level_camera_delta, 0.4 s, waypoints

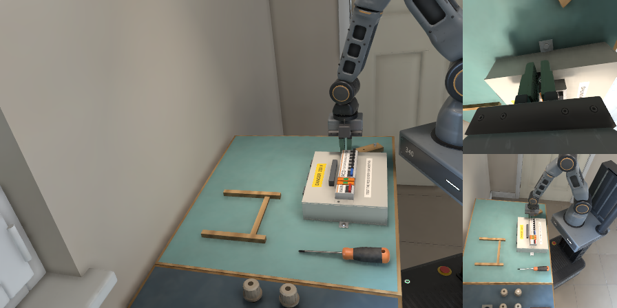R 250 631 1074, 0 100 0, 95 0 -30, 8. Base. Camera 703, -8 49 87, 99 16 0

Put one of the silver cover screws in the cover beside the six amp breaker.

R500500500500500500515 B500500500
